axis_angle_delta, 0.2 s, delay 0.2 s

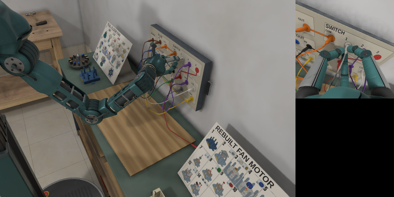R 690 -70 1218, 98 16 -14, 14 -97 -18, 7, tips 0 -9 153, 14 8 155, -9 5 154. Base. Camera 121 -834 1766, 38 67 -63, 88 -48 2

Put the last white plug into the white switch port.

position: 0.1 0.0 0.0; rotation: 0.92 0.28 0.27 0.1; gripper: 1.8; thumb: 0.0 -0.8 0.0; index: 0.5 0.3 -0.1; middle: -0.6 0.4 0.0
base: 0.0 0.0 0.0
